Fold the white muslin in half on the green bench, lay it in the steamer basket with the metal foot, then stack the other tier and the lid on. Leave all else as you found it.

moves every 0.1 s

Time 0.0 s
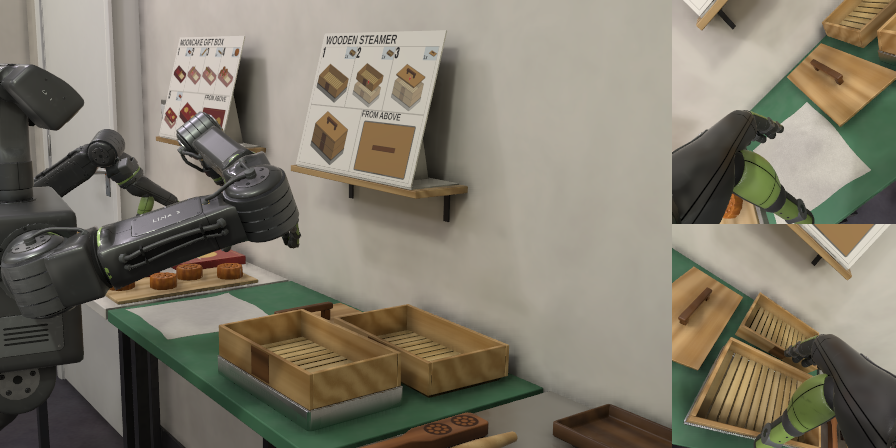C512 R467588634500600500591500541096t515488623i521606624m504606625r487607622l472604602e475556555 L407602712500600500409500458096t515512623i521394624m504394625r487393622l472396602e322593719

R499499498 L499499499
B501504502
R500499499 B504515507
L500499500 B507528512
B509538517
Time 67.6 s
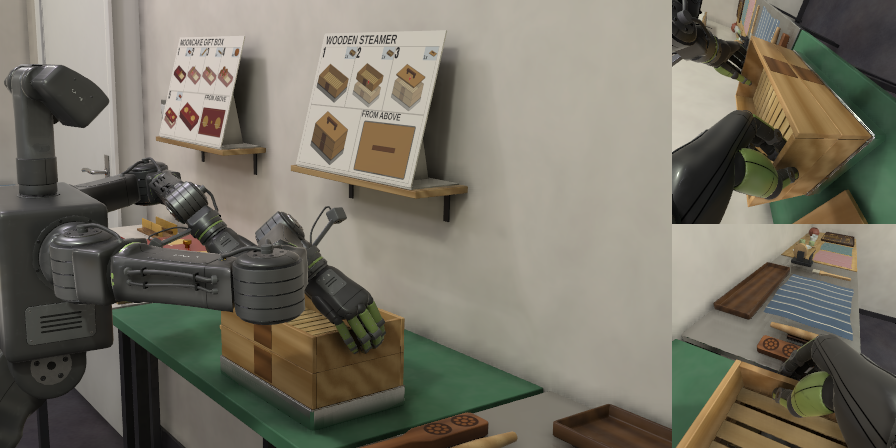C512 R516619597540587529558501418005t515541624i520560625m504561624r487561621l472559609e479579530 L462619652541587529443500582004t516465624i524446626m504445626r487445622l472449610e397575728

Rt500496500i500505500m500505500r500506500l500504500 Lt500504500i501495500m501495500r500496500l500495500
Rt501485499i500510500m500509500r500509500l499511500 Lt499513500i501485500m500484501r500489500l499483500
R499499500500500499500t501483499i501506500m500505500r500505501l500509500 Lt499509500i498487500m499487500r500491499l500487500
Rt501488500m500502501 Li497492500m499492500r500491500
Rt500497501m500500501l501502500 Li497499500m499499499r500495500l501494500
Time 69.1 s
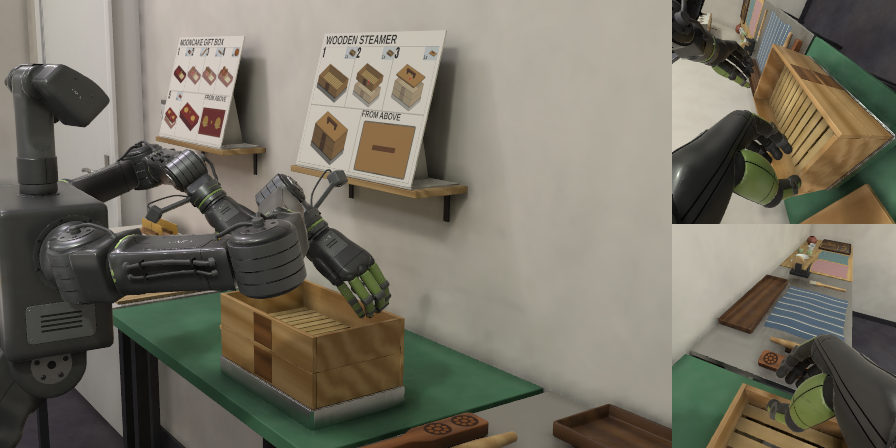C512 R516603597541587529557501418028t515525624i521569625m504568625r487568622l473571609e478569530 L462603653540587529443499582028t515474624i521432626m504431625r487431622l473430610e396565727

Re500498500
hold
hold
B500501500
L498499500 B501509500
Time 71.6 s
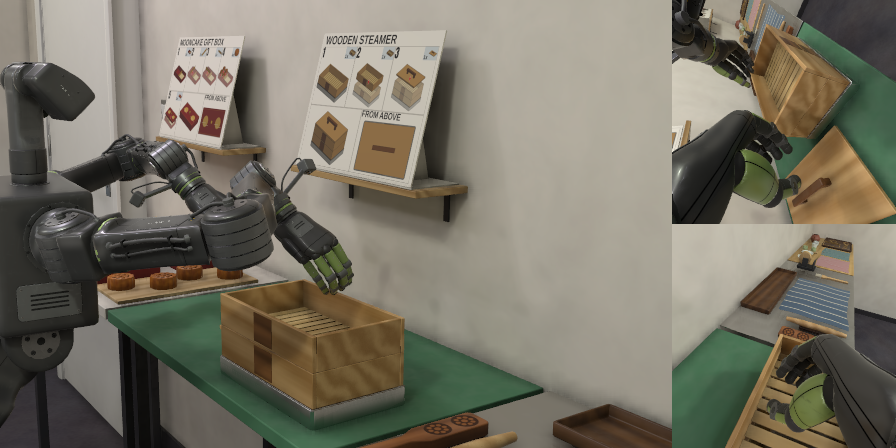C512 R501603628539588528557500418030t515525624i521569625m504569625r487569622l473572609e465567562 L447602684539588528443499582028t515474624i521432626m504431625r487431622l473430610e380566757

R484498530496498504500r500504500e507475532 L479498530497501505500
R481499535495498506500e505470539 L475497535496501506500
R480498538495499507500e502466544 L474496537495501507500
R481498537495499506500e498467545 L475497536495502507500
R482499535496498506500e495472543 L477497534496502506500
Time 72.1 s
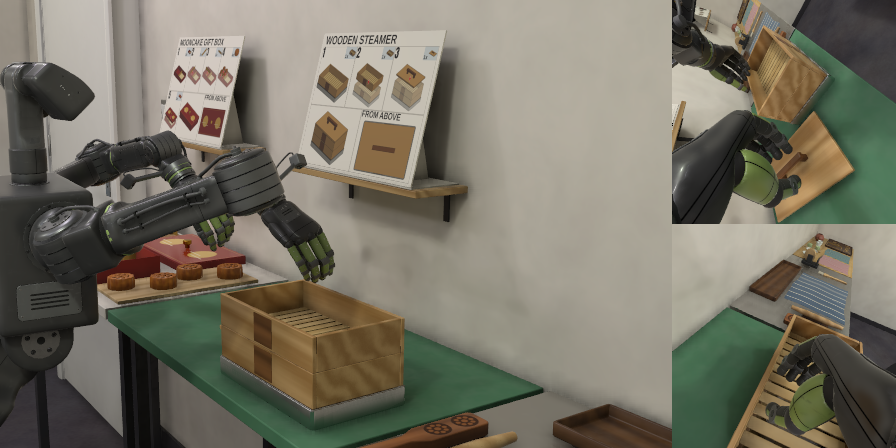C512 R492603647529593521560499420036t515521624i521572625m504572625r487573622l473575609e467551584 L434602702529594520445500584028t515474624i521432626m504431625r487431622l473430610e358570767

R483500532496498506500e492475541 L478498532497501506500
R483499531496499506500e489476541 L478497531497501507500
R483499531496499506500e486477541 L478497531496501507500
R484499531496498505500e484481540 L479498531496501506500
R484499531496498505500e487491539 L479498531497501506500
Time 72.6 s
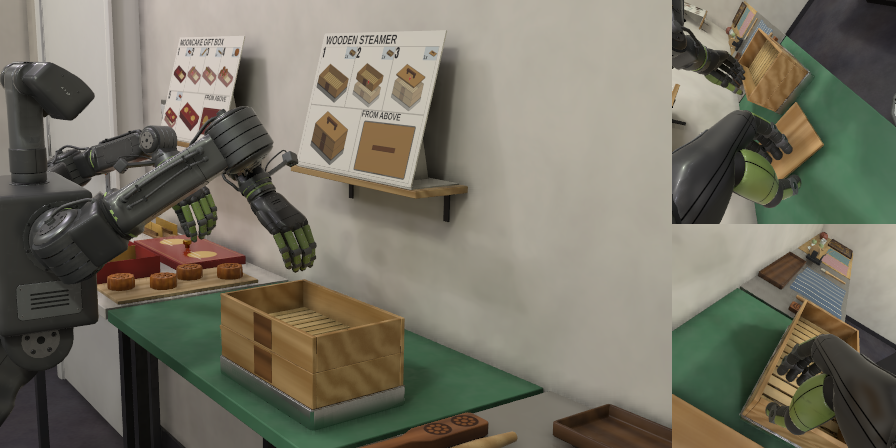C512 R482603665518597514562500421036t515521624i521572625m504572625r487573622l473575609e460538606 L422601720519598512447500585028t515474624i521432626m504431625r487431622l473430610e339574770

R484500531496498506500e494505537 L479497531497501506500
R484500531496498506500e496510536 L479497531496501506500
R484500530496499506500 L479498530496501506500
R484500531496499505500 L479498530497501506500
R485501531496498505500 L479498530497501506500
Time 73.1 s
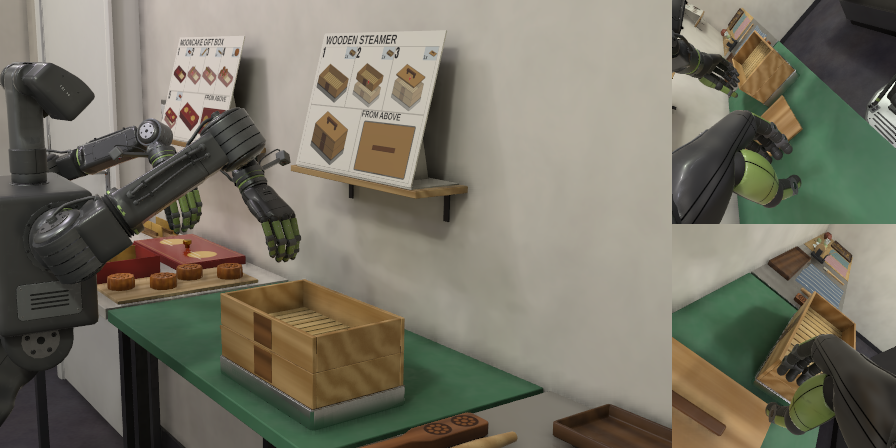C512 R473603683507600505564500423036t515521624i521572625m504572625r487573622l473575609e456541626 L409600738508600504449500586028t515474624i521432626m504431625r487431622l473430610e327577769

R488504528496498505500 L482497526497501506500
R494508524497499504500e492518529 L485497521498501505500
R502515520499499503500e500527523 L490498514499500503500
R509521516e505534518 L494499507499500502500
R514526513500500500500e505537515 L498499502
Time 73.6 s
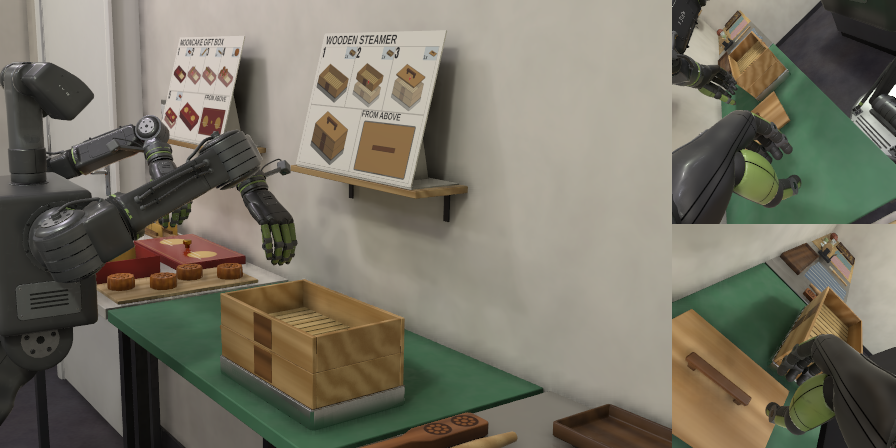C512 R472610697500600500565500424036t515521624i521572625m504572625r487573622l473575609e454553641 L402600749501600499450501587028t515474624i521432626m504431625r487431622l473430610e323578768

R516529511e503537514
R517530511e500534513
R517529511e496529514
R515526510e494526512
R513522508e493524512
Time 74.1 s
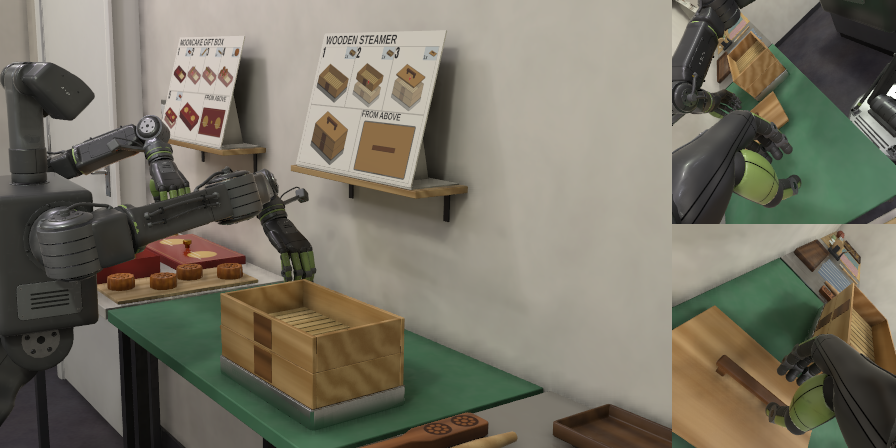C512 R481627704500600500565500424036t515521624i521572625m504572625r487573622l473575609e453571648 L402600749500600500450501587028t515474624i521432626m504431625r487431622l473430610e323577768

R510515505e493515509
R506509502
R502503500
R500500499 L499499498
hold
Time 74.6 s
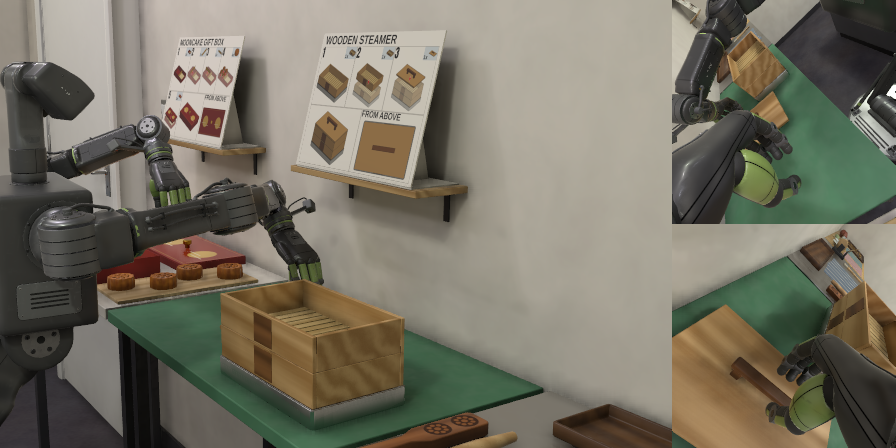C512 R484632705500600500565500424036t515521624i521572625m504572625r487573622l473575609e452575651 L402600749500600500450500587028t515474624i521432626m504431625r487431622l473430610e323577768

hold
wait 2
R500499497 L500499498
R500500497 L501499497
hold
R500499498 L500498498
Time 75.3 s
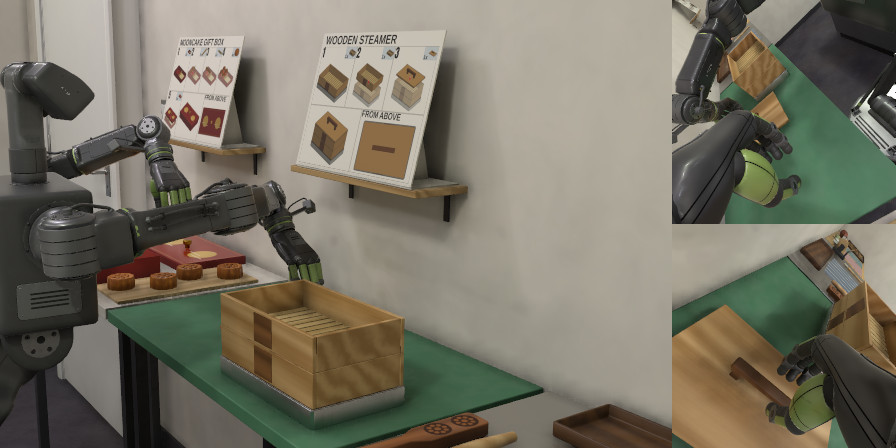C512 R484632705500600500565500424036t515521624i521572625m504572625r487573622l473575609e452575650 L402600748500600500450500587028t515474624i521432626m504431625r487431622l473430610e324577768

hold
hold
R500501498
R501504498
R501508498
R501511498t500505500i500496500m500495500r500495500l500495500e499512503
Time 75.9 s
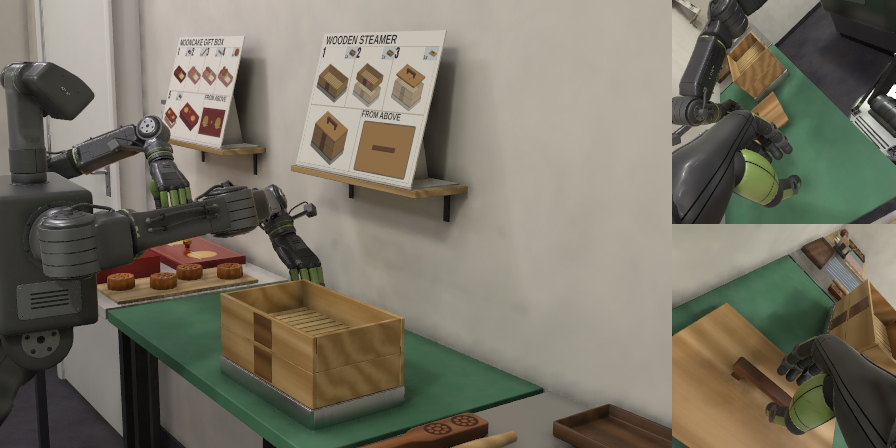C512 R485635705500600500565500424036t515521624i521572625m504572625r487573622l473575609e452576650 L402600748500600500450501587028t515474624i521432626m504431625r487431622l473430610e324577768

R500512498e500516502
R500511498t500505500i500496500m500495500r500495500l500495500e500512502
R500507498t500504500i500496500m500495500r500494500l500495500e499505502
Rt500504500i500496500m500495500r500495500l500495500
R500499499t500504500i500496500m500495500r500494500l500495500
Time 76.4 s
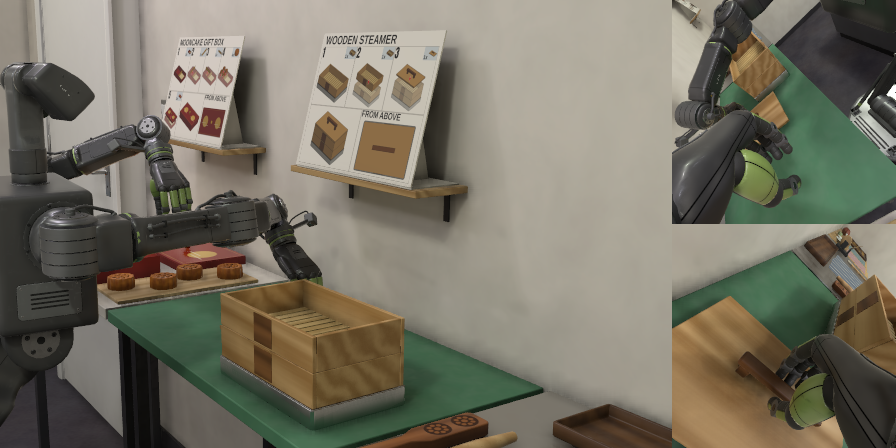C512 R485639705500600500565500424021t515529624i521566625m504564625r487564622l473566609e452581650 L402600748500600500450501587028t515474624i521432626m504431625r487431622l473430610e324578768

R500499498t500504500i500496500m500495500r500494500l500495500
Rt500504500i500496500m500495500r500494500l500495500
Rt499504500i500501500m500500499r500494500l500495500
R499499499t500502499i500499500m500498499r500497500
Rt500509497i500496499m500497499r500498499
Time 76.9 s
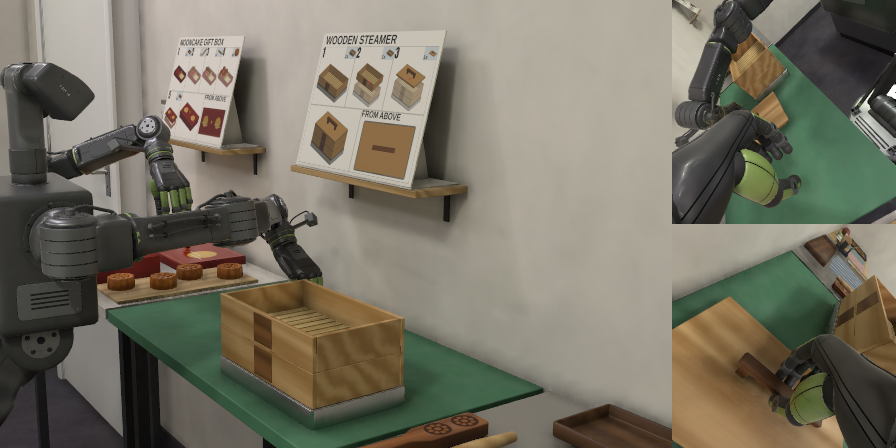C512 R485639705500600500565500424016t515532624i521564625m504561625r487558623l473559609e452581650 L402600748500600500450501587028t515474624i521432626m504431625r487431622l473430610e324578768

Rt501515495i500491498m500494498
Rt501517494i500491497r501497498
R499498499t501517494i499491497m500493497r501496498l500499500
R499497499
R499492498r500497499
R500486498
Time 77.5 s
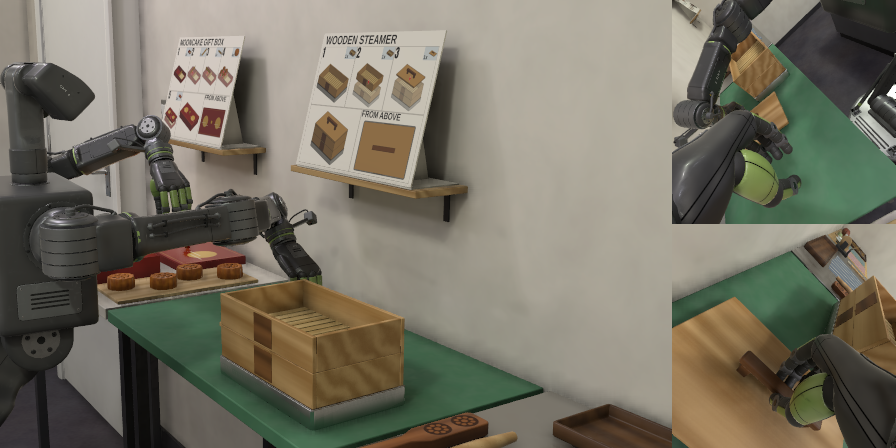C512 R485638705500600500565500424013t516533624i520563625m504560625r487557621l473558609e452581650 L402600749500600500450501587028t515474624i521432626m504431625r487431622l473430610e324578768

R500481498
R499479498
R499481498
R500485498
R500492498
